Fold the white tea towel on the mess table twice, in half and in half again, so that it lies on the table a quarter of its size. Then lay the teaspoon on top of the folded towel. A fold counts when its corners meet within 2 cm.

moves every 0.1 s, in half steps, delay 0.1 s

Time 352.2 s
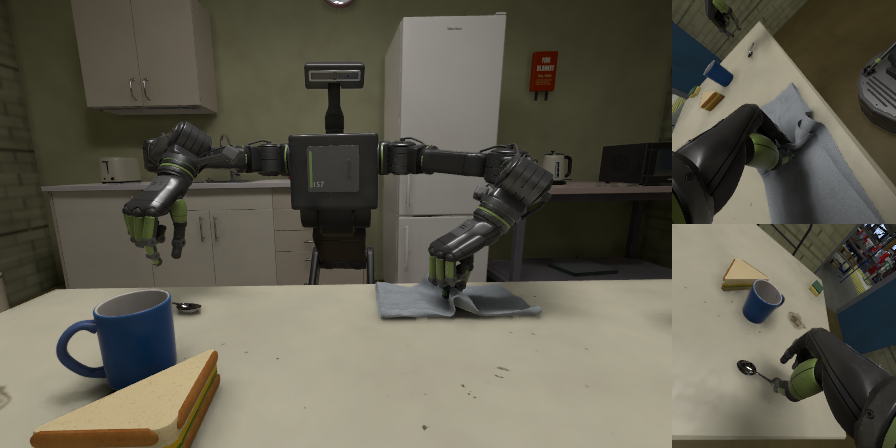C510 R425534376500600500476500403014t515526624i515568625m506543574r490540566l478539559e383488460 L549552377499600500600501500000t515465625i517449625m507456574r490459566l479461559e605499441

L500464502i503515494m500500497e502480500
L500466502t501482494m500500497r500500497l501500497
L500478502i500515494m500500497r500500497
L500490502m500500497l500500498
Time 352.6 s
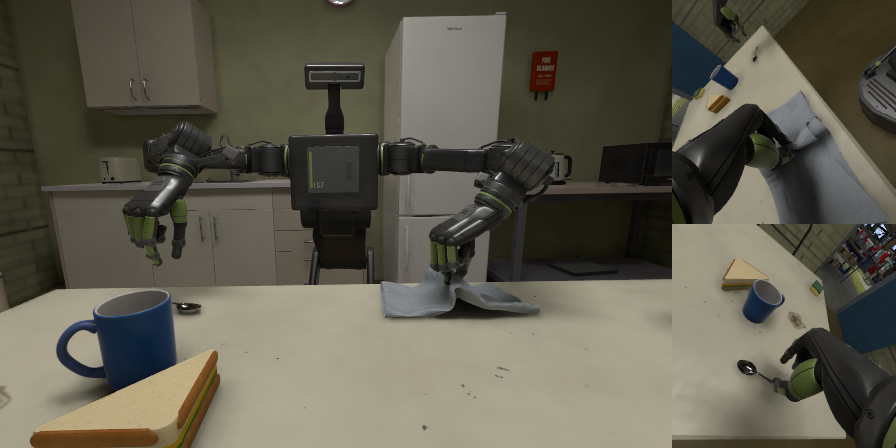C510 R425534376500600500476500403014t515526624i515568625m506543574r490540566l478539559e383489460 L549546377499600500600501500000t515465625i517451625m507456570r490460562l480461556e606496441

Lm500500497r500500497l500500498
Lm500500497l500500498
Lm500500497r499499497l500499498
Lm500500497l500499498
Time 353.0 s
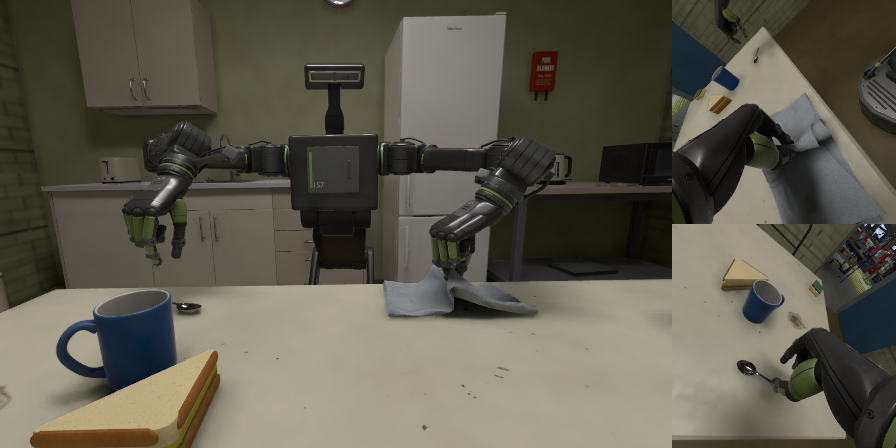C510 R425534376500600500476500403014t515526624i515568625m506543574r490540566l478539559e383488460 L549545377499600500600501500000t516465625i522452625m507456566r491460559l479461554e606495441

Lm500499498
L498492502m500499498r500499499l500499499
L494472506
L492452510r500499499l500499499
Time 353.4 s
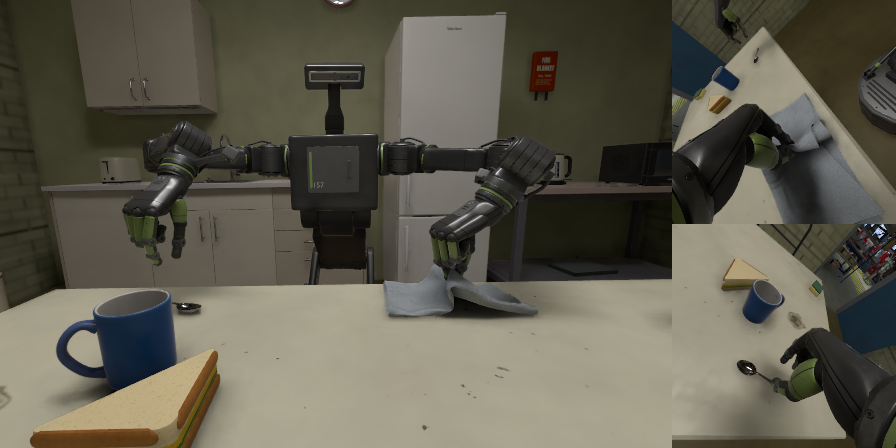C510 R425534376500600500476500403014t515526624i515568625m506543574r490540566l478539559e383488460 L549544377499600500600501500000t515464625i522452625m507456563r490459557l479460552e606495441

L490438512r500499499l500499499
L488432512
L488430512r500499499
L487432514500498500500e498470498
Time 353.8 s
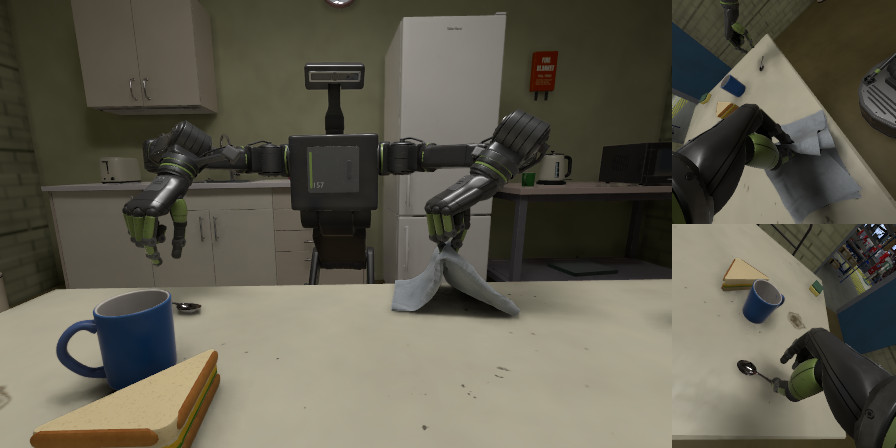C510 R425534376500600500476500403014t515526624i515568625m506543574r490540566l478539559e383488460 L547531380499600500600501500000t515464625i522452625m507455563r490458556l478458551e606490442

L483432515500496500500e500466502
L481440517500490500500
L473456525500480500500
L469472529500470500500
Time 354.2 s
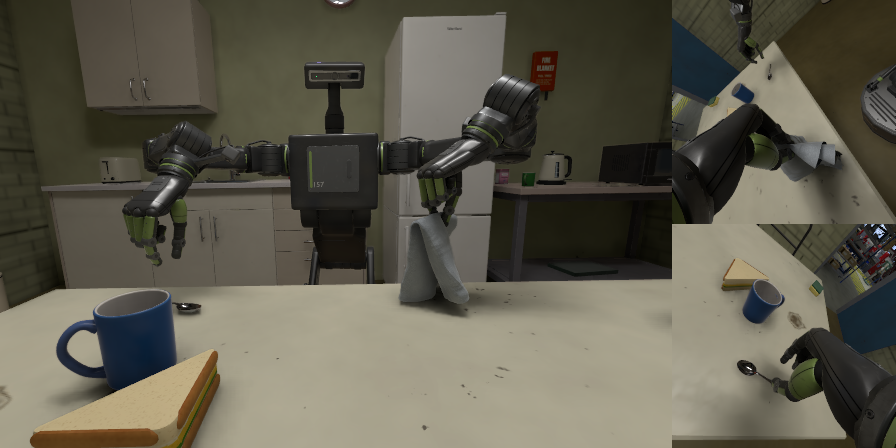C510 R425534376500600500476500403014t515526624i515568625m506543574r490540566l478539559e383488460 L544519382499600500600501504000t515464625i522452625m507455563r490457556l478458551e607485442

L469486529500466500500
L469494529500464500500i498513494
L467498529500464500500
L469498529500464500500
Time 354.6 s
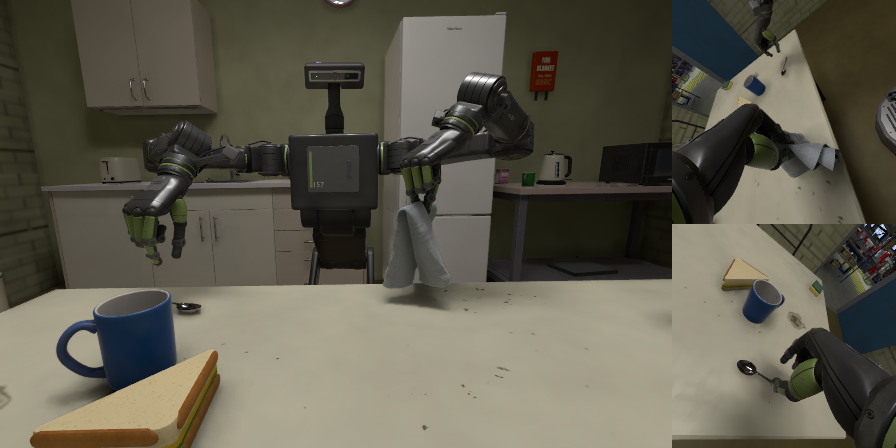C510 R425534376500600500476500403014t515526624i515568625m506543574r490540566l478539559e383488460 L536515389500600500595500531000t512463625i519451625m507455563r490457556l478458551e611482447

L469496531500464502500
L469496531500464502500e504480508
L469496529500464500500e496474502
L469496529500464500500
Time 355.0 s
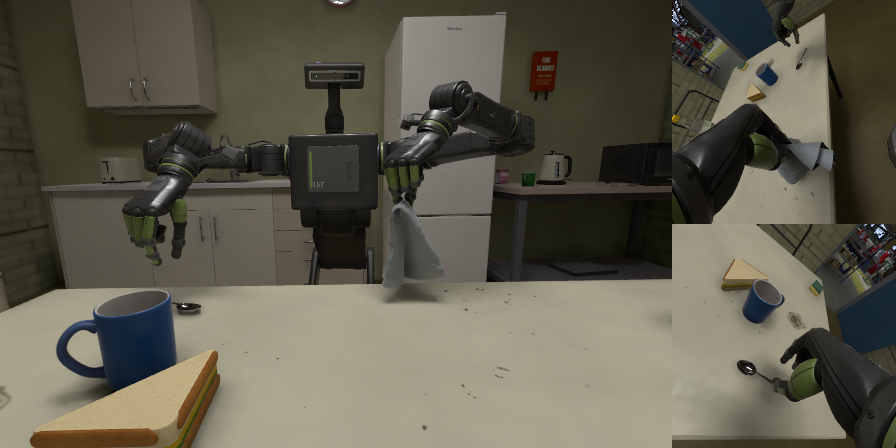C510 R425534376500600500476500403014t515526624i515568625m506543574r490540566l478539559e383488460 L530515394499600499585501553000t511463624i517450625m507455563r490457556l478458551e612480449

L469496529500464500500
L469496529502464500500
L469496529502464502500
L469498529500464500500
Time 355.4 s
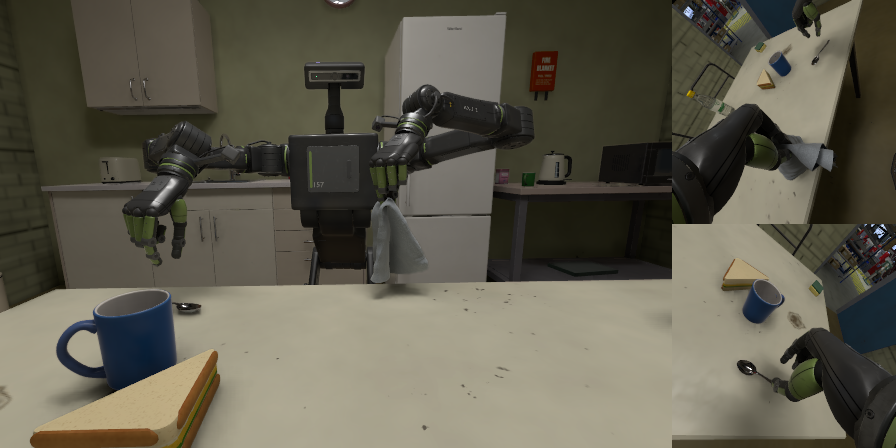C510 R425534376500600500476500403014t515526624i515568625m506543574r490540566l478539559e383488460 L522515401500600500565500576000t511463624i517450625m507455563r490457556l478458551e609474447

L469496529500464500500
L469496529500464500500
L469498529500464500500e455466474
L469498529500464500500
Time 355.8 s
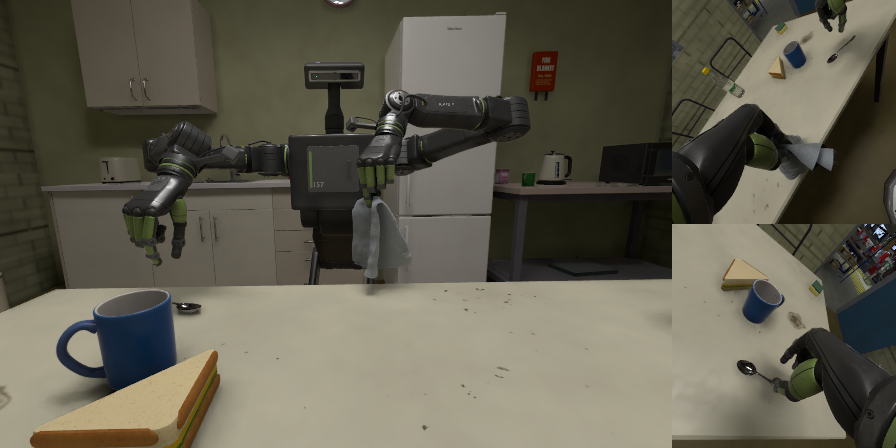C510 R425534376500600500476500403014t515526624i515568625m506543574r490540566l478539559e383488460 L516514406500600500546501589000t510463624i517450625m507455563r490457556l478458551e604470443

L469496529500462500500
L471496527500464500500
L473496525500468500500
L477496523500472500500
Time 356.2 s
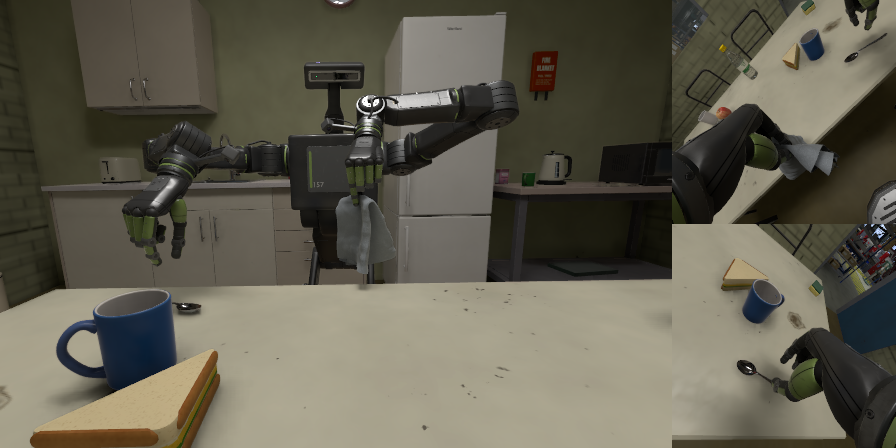C510 R425534376500600500476500403014t515526624i515568625m506543574r490540566l478539559e383488460 L509514412500600499520501598000t510463624i517450625m507455563r490457556l478458551e592463437

L481496519500476500500
L485498515500482500500
L494498508500490500500
hold
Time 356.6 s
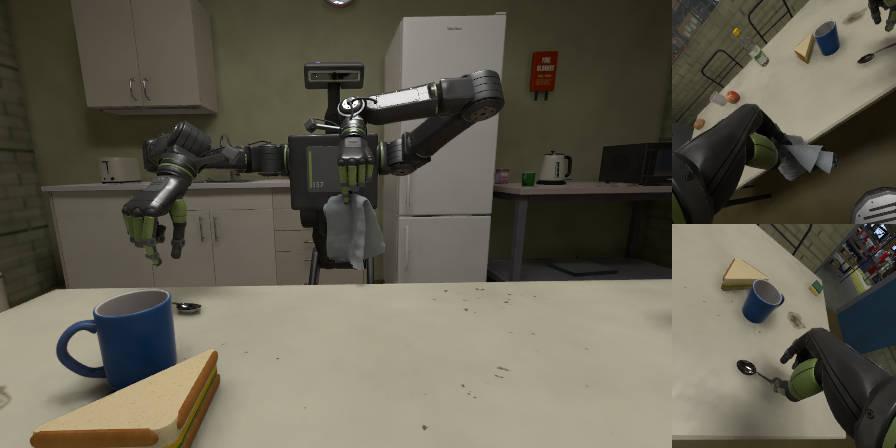C510 R425534376500600500476500403014t515526624i515568625m506543574r490540566l478539559e383488460 L505514416500600499502501600000t510463624i517450625m507455563r490457556l478458551e582459434

L502498502
hold
hold
hold
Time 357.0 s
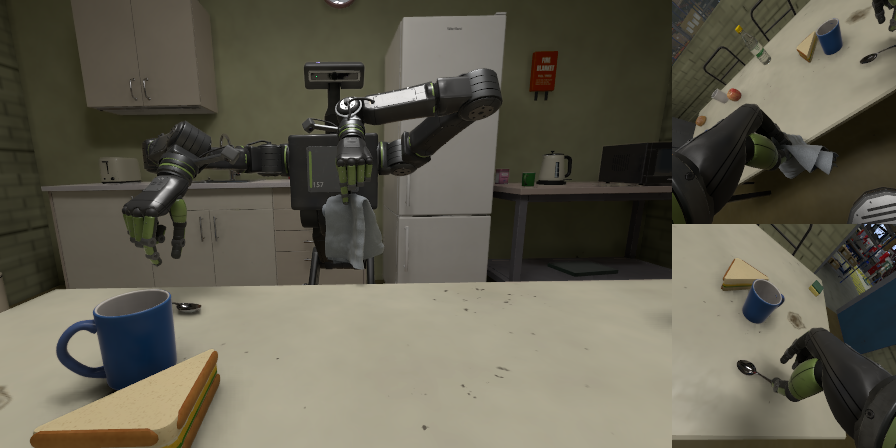C510 R425534376500600500476500403014t515526624i515568625m506543574r490540566l478539559e383488460 L505514416500600499500501600000t510463624i517450625m507455563r490457556l478458551e581459433

hold
hold
hold
hold
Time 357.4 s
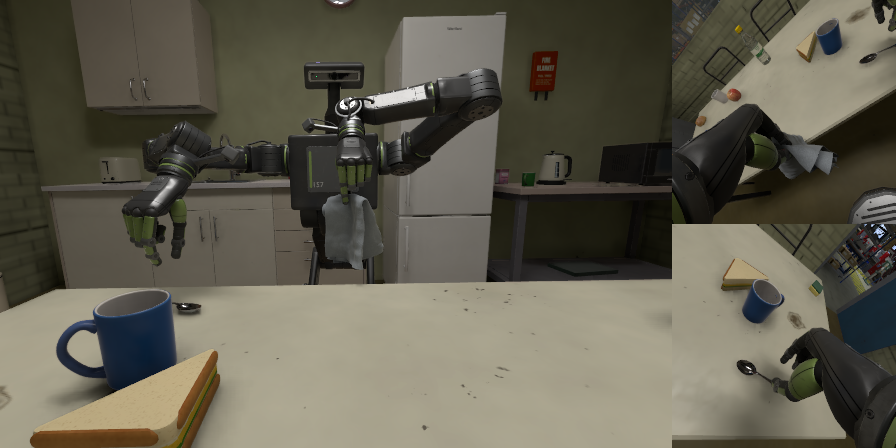C510 R425534376501600500476500403014t515526624i515568625m506543574r490540566l478539559e383488460 L504514416500600499501501600000t510463624i517450625m507455563r490457556l478458551e581459433

hold
hold
L502518506
L502538512e496512492
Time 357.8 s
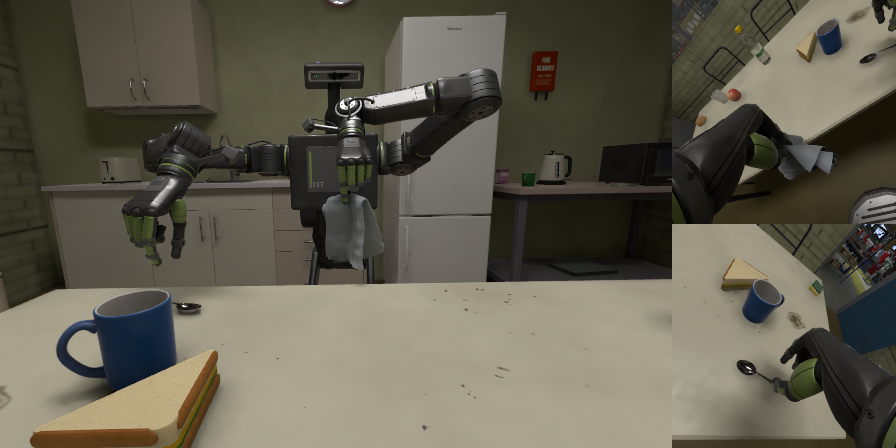C510 R425534376501600500476500403014t515526624i515568625m506543574r490540566l478539559e383488460 L504514416500600499500501600000t510463624i517450625m507455563r490457555l478458551e581459433

L501550514e492520488
L500554512e489522486
L500556502
L502554488
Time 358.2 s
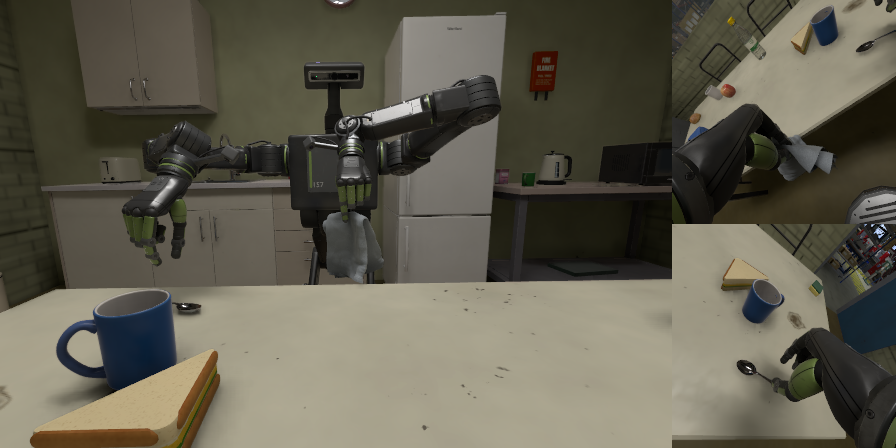C510 R425534376501600500476500403014t515526624i515568625m506543574r490540566l478539559e383488460 L504526418500600499501501600000t510463624i517450625m507455563r490457555l478458551e579463431

L501548474500500502500
L501540462
L502536456
L502532452500500500500
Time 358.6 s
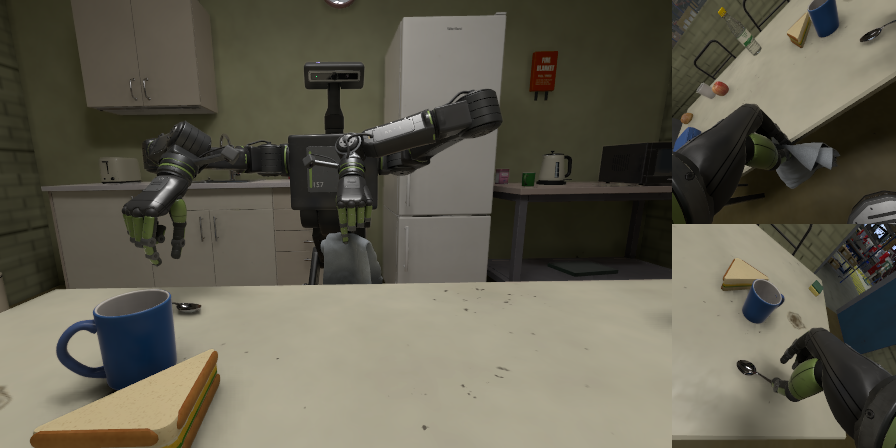C510 R425534376501600500476500403014t515526624i515568625m506543574r490540566l478539559e383488460 L504536411499600500500500600000t510463624i517450625m507455563r490457556l478458551e579470428

L502526448e500518496
L502522444e500516496
L500518442e498514496
L500514440e494514496
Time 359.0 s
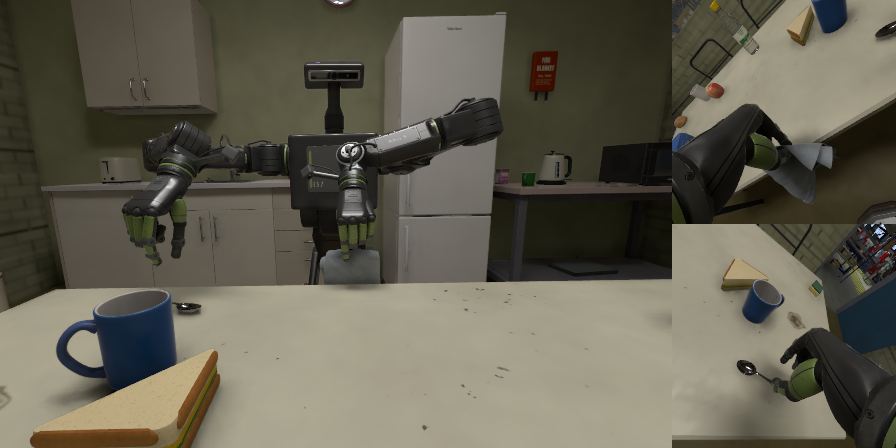C510 R425534376501600500476500403014t515526624i515568625m506543574r490540566l478539559e383488460 L504543399500600500500500600000t510463624i517450625m507455563r490457555l478458551e580475427

L500508438e494512496
L500508438e494510496
L500508438
L500508438
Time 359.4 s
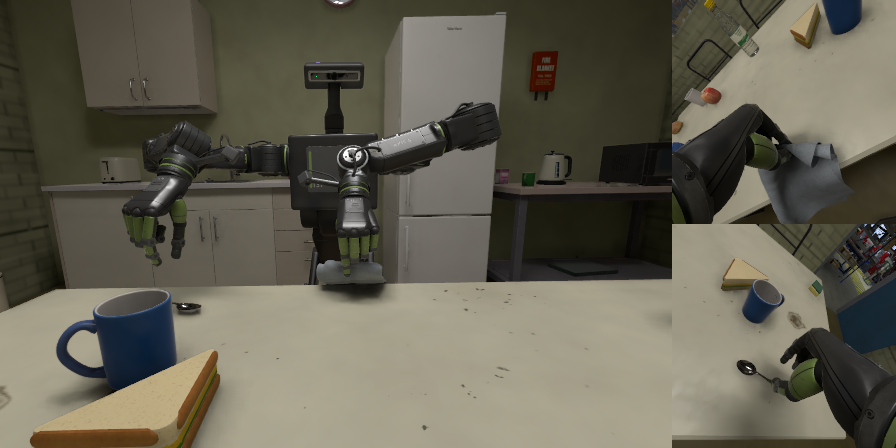C510 R425534376500600500476500403014t515526624i515568625m506543574r490540566l478539559e383488460 L504545385499600500500500600000t510463624i517450625m507455563r490457555l478458551e578477426

L500508438
L502508442
L502508450
L502508458e480508493
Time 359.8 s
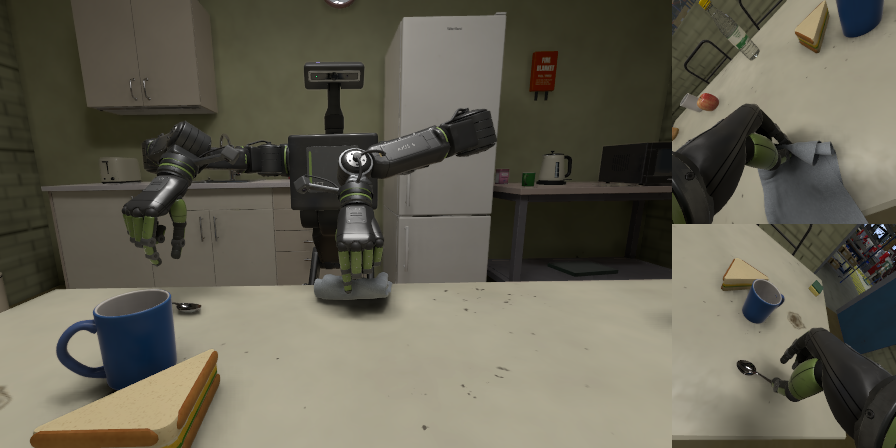C510 R425534376500600500476500403014t515526624i515568625m506543574r490540566l478539559e383488460 L504547372499600500500500600000t510463624i517450625m507455563r490457555l478458551e575480425

L501508464
L501508468
L501510472
L501510476
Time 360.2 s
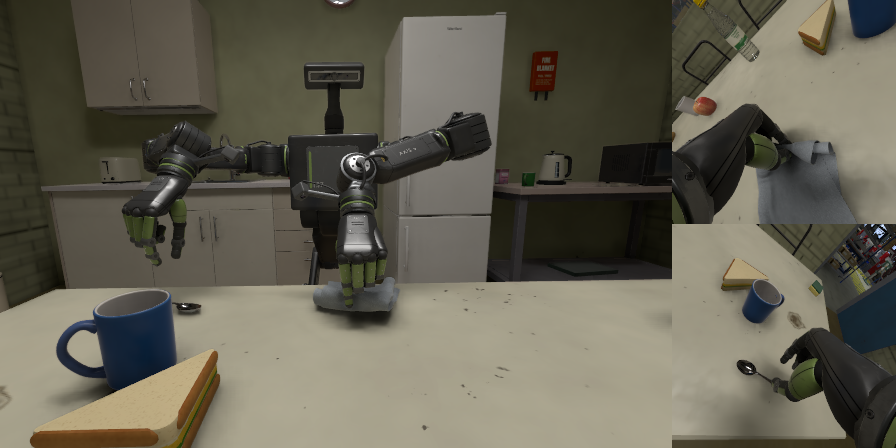C510 R425534376501600500476500403014t515526624i515568625m506543574r490540566l478539559e382488460 L504550364499600500500500600000t510463624i517450625m507455563r490457555l478458551e572483424

L501506486
hold
hold
hold
hold
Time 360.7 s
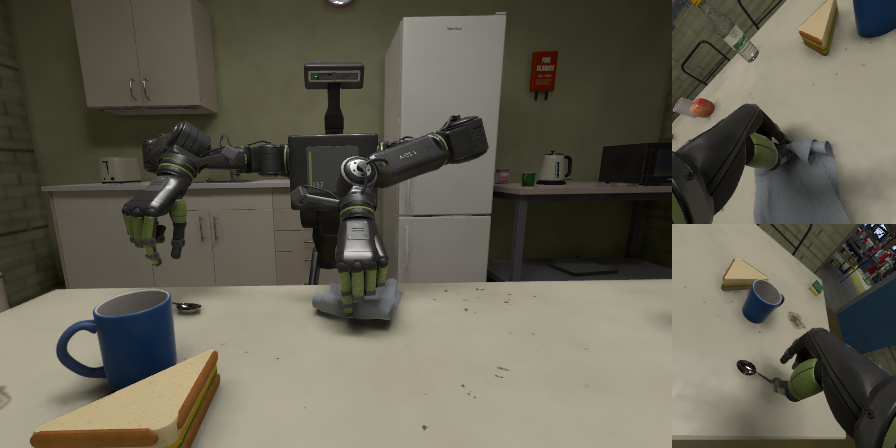C510 R425534376501600500476500403014t515526624i515568625m506543574r490540566l478539559e382488460 L504551361499600500500500600000t510463624i517450625m507455563r490457555l478458551e570484423

hold
L504498500
hold
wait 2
L504482506510500498500
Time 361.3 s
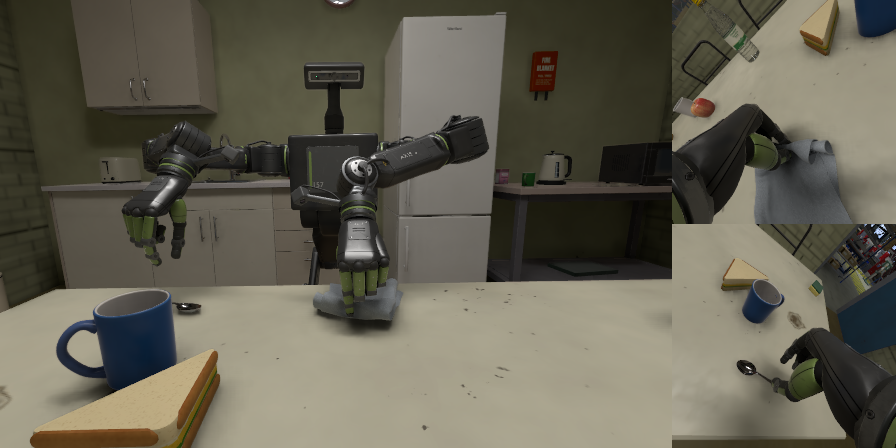C510 R425534376501600500476500403014t515526624i515568625m506543574r490540566l478539559e382488460 L504551361499600500500500600000t510463624i517450625m507455563r490457555l478458551e570484423

L508464512522500499500
L509454514528500499500
L511452516530500499500
L511454520528500499500
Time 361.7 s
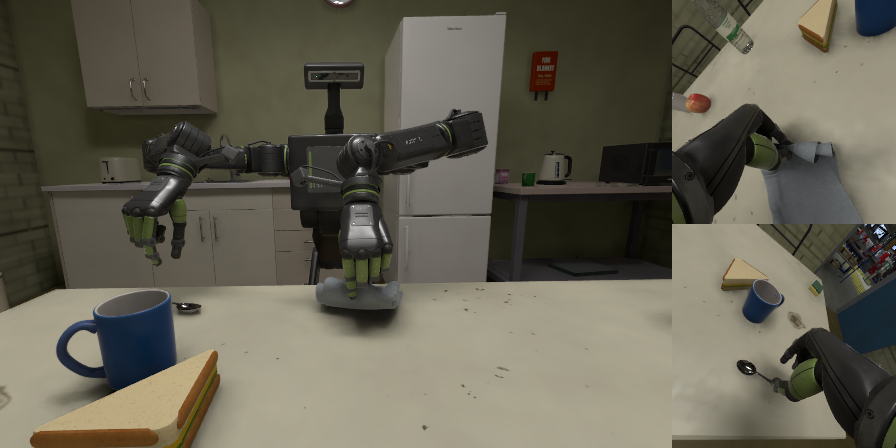C510 R425534376501600500476500403014t515526624i515568625m506543574r490540566l478539559e382488460 L506544364500599516500484599000t510463624i517451625m507455563r490457555l478458551e570482423

L513456525526500501500e496478502
L515460529522500501500
L517462531520500499500
L517464533520500499500
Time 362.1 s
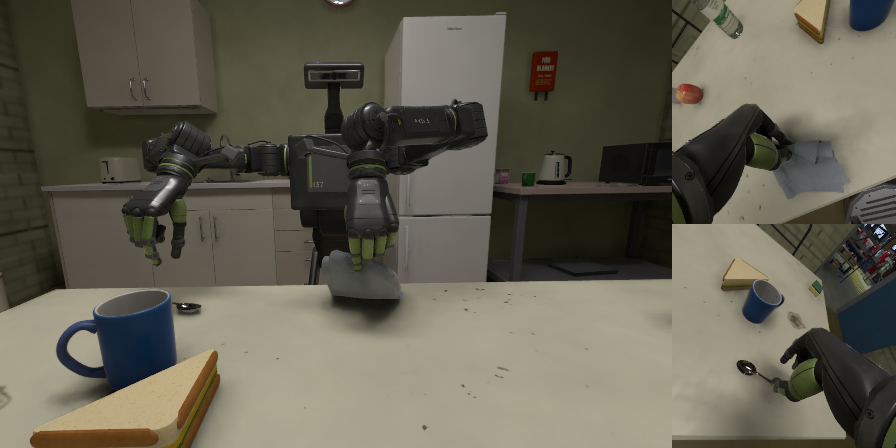C510 R425534376501600500476500403014t515526624i515568625m506543574r490540566l478539559e382488460 L508535370500594534501466594000t510463624i517451625m507455563r490457555l478458551e570477424

L515466533518500501500
L515470531514500501500
L513474527512500498500
L507484516508500500500
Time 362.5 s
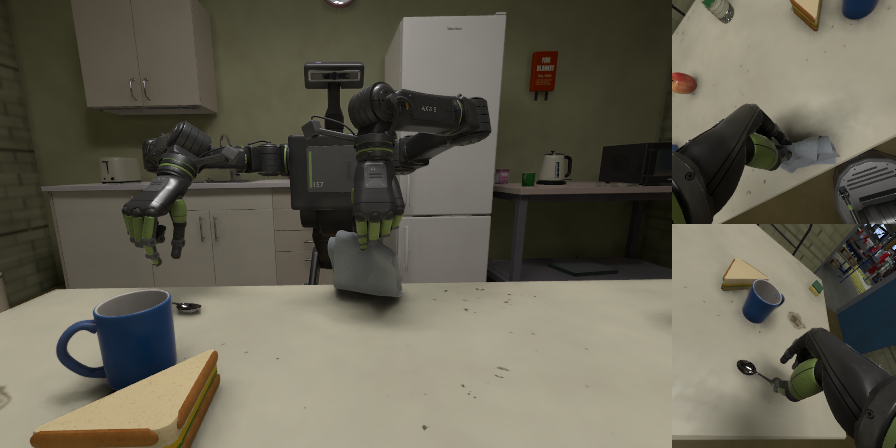C510 R425534376501600500476500403014t515526624i515568625m506543574r490540566l478539559e382488460 L511528377500589545501455589000t510463624i517451625m507455563r490457555l478458551e572475425

L504494506504500500500
hold
hold
hold
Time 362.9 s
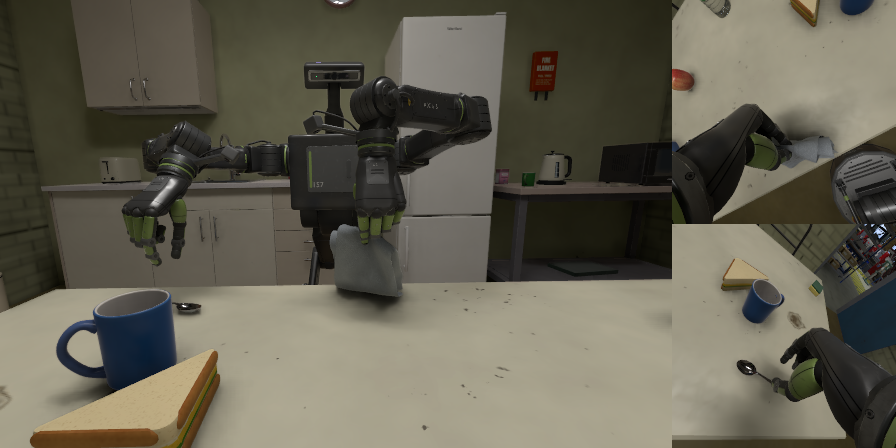C510 R425534376501600500476500403014t515526624i515568625m506543574r490540566l478539559e382488460 L512527378500588548501452588000t510463624i517451625m507455563r490457555l478458551e572474425

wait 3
L502484500
L502470496
L502466496
L502470496
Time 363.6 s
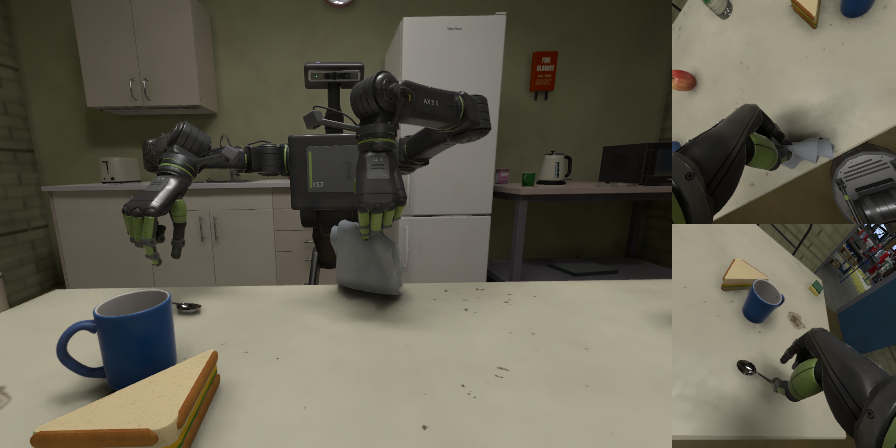C510 R425534376500600500476500403014t515526624i515568625m506543574r490540566l478539559e382488460 L512523378500588548501452588000t510463624i517451625m507455563r490457555l478458551e572472425

L502480498
hold
hold
L502498502
